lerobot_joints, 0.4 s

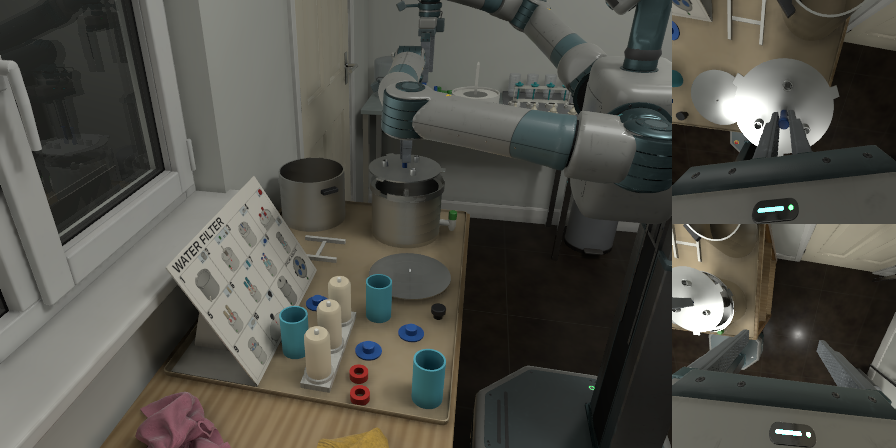R joints 130 65 -108 98 -71 106 -147, 525 -471 404, 0 0 -100, 0 -100 0, 128. L joints 95 -5 -86 82 -86 94 -74, 541 -171 245, 1 0 -100, 30 -95 0, 17. Torso joints 703. Base. Camera 362 1202 790, 24 -84 -48, -97 -25 -3
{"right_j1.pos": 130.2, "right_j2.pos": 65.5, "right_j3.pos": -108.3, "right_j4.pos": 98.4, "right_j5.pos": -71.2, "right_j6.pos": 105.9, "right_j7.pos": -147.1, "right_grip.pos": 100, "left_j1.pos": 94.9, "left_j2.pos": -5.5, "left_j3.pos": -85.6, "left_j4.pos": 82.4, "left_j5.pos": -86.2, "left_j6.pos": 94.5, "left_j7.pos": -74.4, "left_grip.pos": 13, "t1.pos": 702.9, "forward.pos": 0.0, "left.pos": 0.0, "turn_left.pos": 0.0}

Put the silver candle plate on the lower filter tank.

{"right_j1.pos": 130.2, "right_j2.pos": 65.5, "right_j3.pos": -108.3, "right_j4.pos": 98.4, "right_j5.pos": -71.2, "right_j6.pos": 105.9, "right_j7.pos": -147.1, "right_grip.pos": 100, "left_j1.pos": 92.5, "left_j2.pos": -6.2, "left_j3.pos": -87.3, "left_j4.pos": 83.3, "left_j5.pos": -88.2, "left_j6.pos": 92.2, "left_j7.pos": -74.1, "left_grip.pos": 0, "t1.pos": 703.0, "forward.pos": 0.0, "left.pos": 0.0, "turn_left.pos": 0.0}
